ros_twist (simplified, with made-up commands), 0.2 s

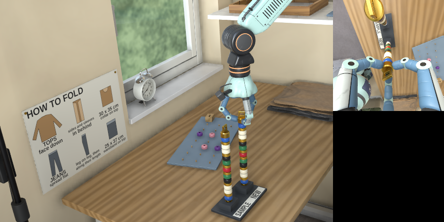R 296 328 250, 0 0 -100, 76 -65 0, 20, tips 0 -20 132, 14 9 132, -15 8 133. Base. Camera -259 1373 817, 57 -72 -40, -80 -59 -10

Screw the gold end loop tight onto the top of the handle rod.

twist: {linear: {x: -0.002, y: -0.005, z: -0.001}, angular: {x: 0.00, y: 0.01, z: -2.04}}
gripper: {position: 0.005}
thumb: {thumb_x: 0.000, thumb_y: 0.000, thumb_z: 0.000}
index: {index_x: 0.000, index_y: 0.000, index_z: 0.000}
middle: {middle_x: 0.000, middle_y: 0.000, middle_z: 0.000}
cmd_vel: {linear: {x: 0.000, y: 0.000}, angular: {z: 0.00}}
